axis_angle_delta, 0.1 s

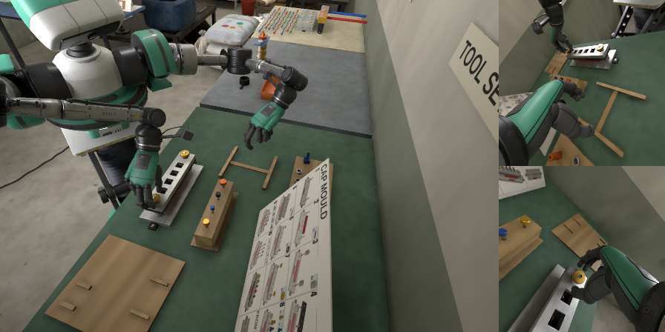R 428 0 93, 0 -1 -100, 68 -73 1, 41, tips 15 19 124, 24 75 125, 6 74 125, -10 40 64, -21 39 57. L 437 367 136, -1 0 -100, 0 100 0, 63, tips 15 -8 125, 23 -85 126, 6 -86 126, -10 -40 66, -21 -39 59. Base. Camera 968 -104 702, -56 46 -70, 60 80 4

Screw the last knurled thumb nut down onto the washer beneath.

right position: 0.0 -0.2 -0.1; rotation: 0.00 0.00 1.00 25.5; gripper: 4.2; thumb: 0.0 0.0 0.0; index: 0.0 0.0 0.0; middle: 0.0 0.0 0.0; ring: 0.0 0.0 0.1; little: 0.0 0.0 0.2
left position: -0.1 0.0 -0.1; rotation: 0.67 0.61 -0.43 0.1; gripper: 6.3; thumb: 0.0 0.0 0.0; index: 0.1 -0.1 0.0; middle: 0.0 0.0 0.0; ring: 0.0 0.0 -0.1; little: 0.0 0.0 0.0
base: 0.0 0.0 0.0
